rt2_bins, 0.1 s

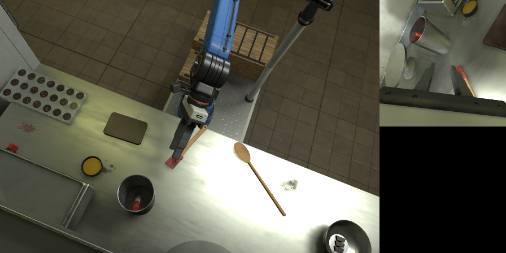R 741 -45 115, 75 -6 -66, -63 -38 -68, 45. Camera 996 13 957, -38 -5 -92, -36 93 10

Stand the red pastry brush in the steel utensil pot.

0 119 131 120 105 128 141 166
